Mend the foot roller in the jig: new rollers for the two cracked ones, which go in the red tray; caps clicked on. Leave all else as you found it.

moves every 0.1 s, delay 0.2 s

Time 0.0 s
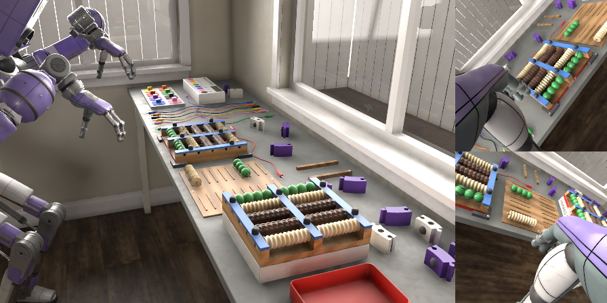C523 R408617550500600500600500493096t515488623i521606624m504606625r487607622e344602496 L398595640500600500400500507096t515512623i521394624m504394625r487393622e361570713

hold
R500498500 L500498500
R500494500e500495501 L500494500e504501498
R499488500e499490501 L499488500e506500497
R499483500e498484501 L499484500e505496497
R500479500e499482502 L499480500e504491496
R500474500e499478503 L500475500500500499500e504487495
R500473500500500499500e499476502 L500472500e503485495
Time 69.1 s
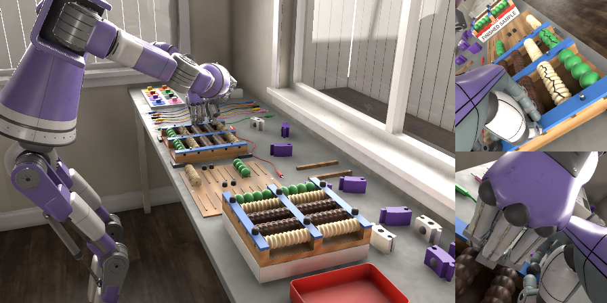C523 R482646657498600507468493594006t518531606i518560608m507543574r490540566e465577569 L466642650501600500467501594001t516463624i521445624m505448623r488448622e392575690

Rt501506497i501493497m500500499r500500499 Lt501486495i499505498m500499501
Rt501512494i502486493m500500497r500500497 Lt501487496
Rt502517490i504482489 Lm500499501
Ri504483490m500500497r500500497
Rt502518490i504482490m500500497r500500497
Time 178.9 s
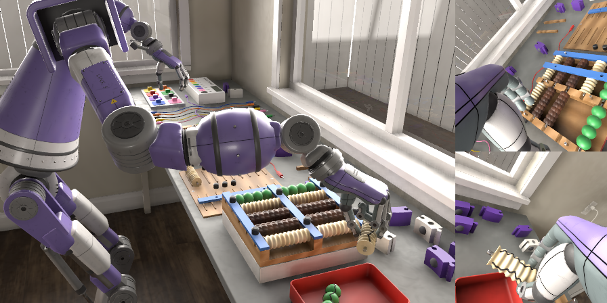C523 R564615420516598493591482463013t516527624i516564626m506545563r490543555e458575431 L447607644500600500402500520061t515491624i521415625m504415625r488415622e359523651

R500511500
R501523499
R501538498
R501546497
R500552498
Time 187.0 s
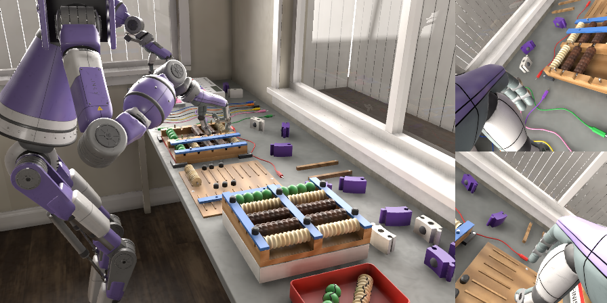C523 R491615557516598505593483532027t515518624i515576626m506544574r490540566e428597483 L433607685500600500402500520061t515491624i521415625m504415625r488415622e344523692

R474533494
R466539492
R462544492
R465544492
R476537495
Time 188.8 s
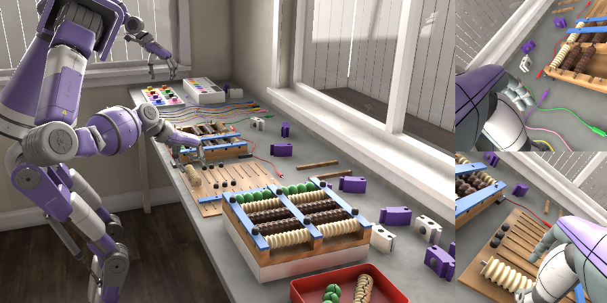C523 R472644552516598505593483532027t515518624i515576626m506544574r490540566e400596478 L432607685500600500402500520061t515491624i521415625m504415625r488415622e344523692

R499517500
R499519500i500494500e498502503
R500512500t500504500i500496500
R501506500i500496500
Rt500504500i500495500
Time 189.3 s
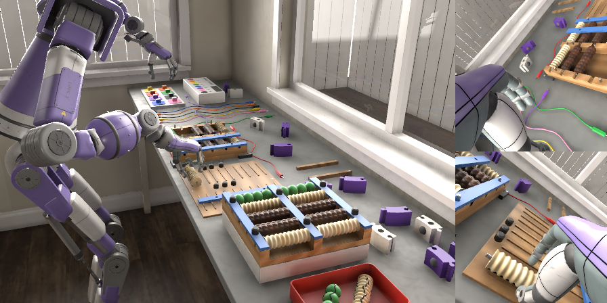C523 R472649552517598505593483532019t515523624i515570625m506544574r490540566e399596479 L432607685500600500402500520061t515491624i521415625m504415625r488415622e344523692

Rt500504500
Rt500501500i499500500
Rt500505499i500494499m500500499
Rt501511497i502488496m500500497r500500497
Rt501516495i503483494
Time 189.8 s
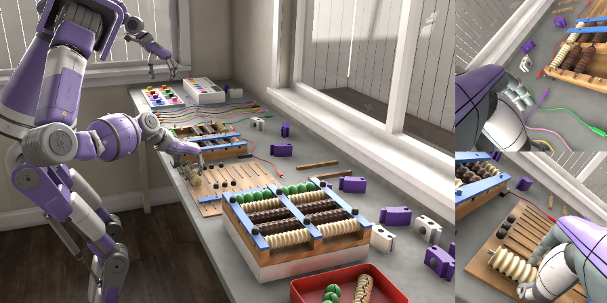C523 R472650552517598505593483532015t515526625i515567626m507544574r490540566e399597479 L432607685500600500402500520061t515491624i521415625m504415625r488415622e344523692

R500498500m500500497r500500497
R500489500t501517495i502484495m500500497r500500497
R501477501m500500497r500500497
R506463504m500500497r500500497
R510454510
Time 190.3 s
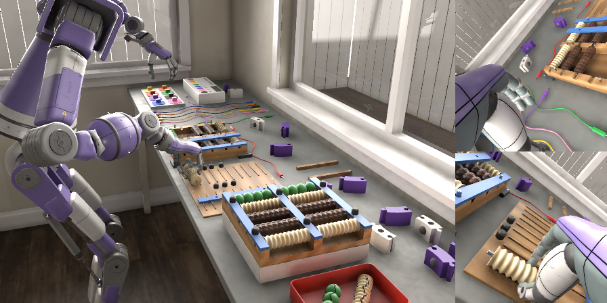C523 R472647552516599505593483532012t515527624i516565625m507544570r490540562e400596478 L433607685500600500402500520061t515491624i521415625m504415625r488415622e344523692

R507465518m500500497r500501497
R501483526
R497492530m500500497e509522528
R495494531m500500497r500501499e507521530
R488496538501500500500e501522537
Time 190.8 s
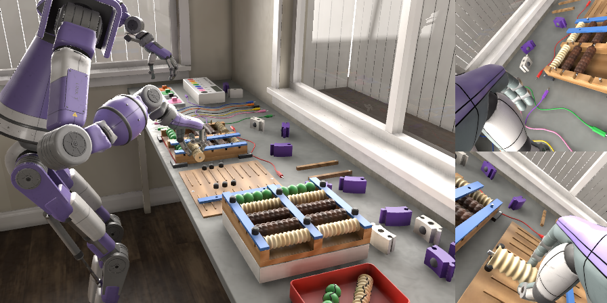C523 R474632560516599505593483532012t515527624i515565625m507544566r490541557e407602486 L433607685500600500402500520061t515491624i521415625m504415625r488415622e344523692

R481499544e494523544
R481500551m500501499r499501499e495523552
R486500556e499521557
R491499558e505516558
R492500557e516509551
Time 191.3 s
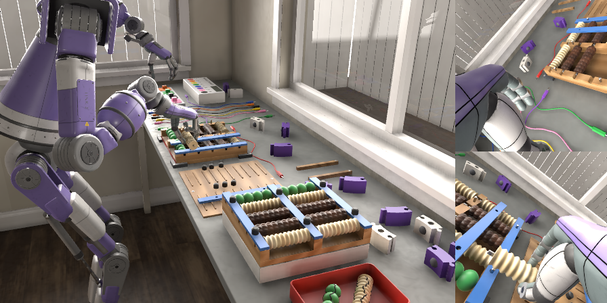C523 R467631582516598506593483531013t515527624i515565625m507544563r490543556e407614510 L432607685500600500402500520061t515491624i521415625m504415625r488415622e344523692

R492500557e516505549
R491500557e510502551
R491500556e506499551
R491501557e516496546
R493508549e525493533
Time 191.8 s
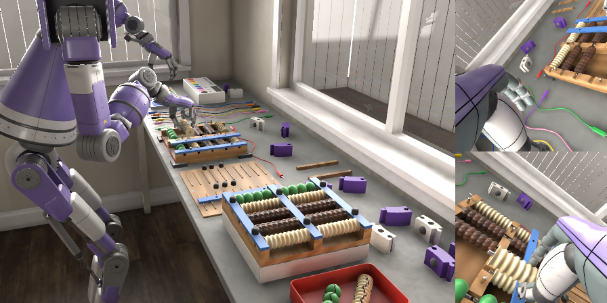C523 R462631611516598505593483531013t515527624i515565625m507545562r489543556e412617537 L433607685500600500402500520061t515491624i521415625m504415625r488415622e344523692

R495516537e527493521
R497521521e523495508
R498520509e518497499
R499512501e510499496
R500505499
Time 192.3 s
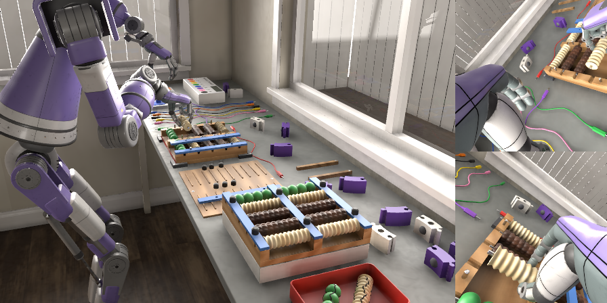C523 R459638631517598505593482531013t515527624i515565625m507545562r489543556e423614547 L433607685500600500402500520061t515491624i521415625m504415625r488415622e344523692

hold
hold
R500503501
R501507501501500500500
R500510501
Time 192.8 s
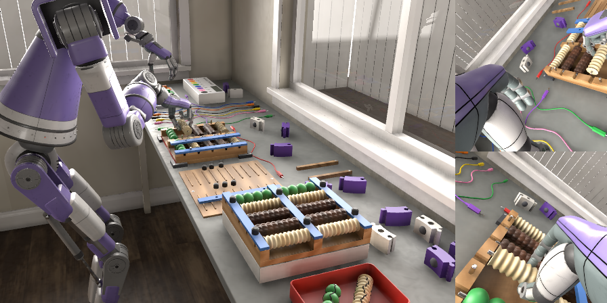C523 R459640631517598506593482532013t515527624i515565625m507545562r489543556e424614546 L432607685500600500402500520061t515491624i521415625m504415625r488415622e344523692

R500511500
R500511500
R500510500
hold
R500502500
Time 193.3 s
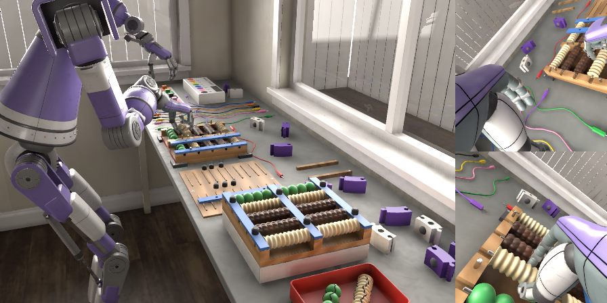C523 R459645631517598507593482531013t515527624i515565625m507545562r489543556e423614545 L432607685500600500402500520061t515491624i521415625m504415625r488415622e344523692

hold
hold
R500500500500501500500t501509498i501492498
Rt499500500i500499500
Rt500499500i500501500
Rt500498500i500501500
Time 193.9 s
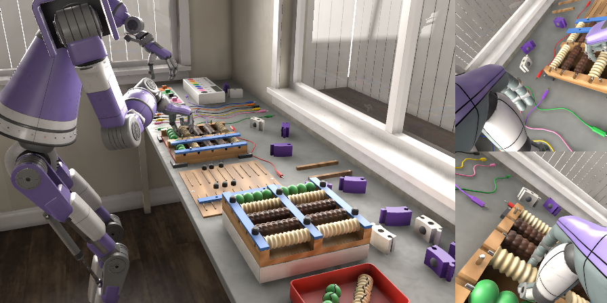C523 R459646631517598506594482531013t515527624i515565625m507545562r489543556e423614545 L433607685500600500402500520061t515491624i521415625m504415625r488415622e344523692

R500499500t500498500i500502500
R500497500t500498500i500503500
R500488500t500494500i500507500m500499504r500499504
R500479500m500499506r501498506e511497503
R501477498500498500500t501496500i500505500m499500507r501497507e520495499
